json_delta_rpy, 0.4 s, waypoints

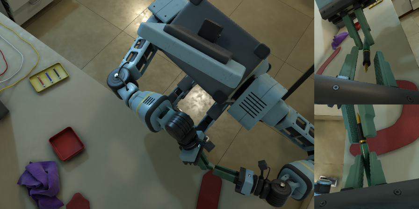R 389 269 126, -12 64 -76, 92 36 16, 12. L 370 315 126, 39 -90 -17, -65 -14 -75, 28. Base. Camera 760 298 1142, -36 -27 -89, -72 68 8

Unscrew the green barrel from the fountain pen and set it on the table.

{"right": {"position": {"x": -0.4, "y": 0.1, "z": 0.4}, "grip": 0.00}, "left": {"position": {"x": 0.3, "y": 0.7, "z": -0.7}, "rotation": {"roll": 29.3, "pitch": -42.5, "yaw": -20.8}}, "base": {"forward": 0.0, "left": 0.1, "turn_left": 0.0}}
